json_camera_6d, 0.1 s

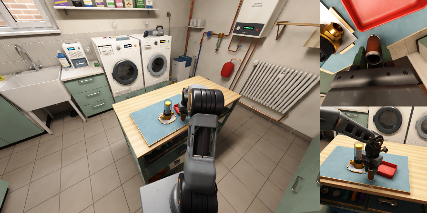R 179 58 805, 0 75 66, 99 -10 11, 37. Camera 656, 0 -76 -66
{"arm": {"position": [0.179, 0.058, 0.805], "rotation": [-0.146, -0.649, 0.747, 0.989, -0.097, 0.109], "gripper": 0.037}}

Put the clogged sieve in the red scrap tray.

{"arm": {"position": [0.179, 0.048, 0.797], "rotation": [-0.146, -0.649, 0.747, 0.989, -0.097, 0.109], "gripper": 0.032}}
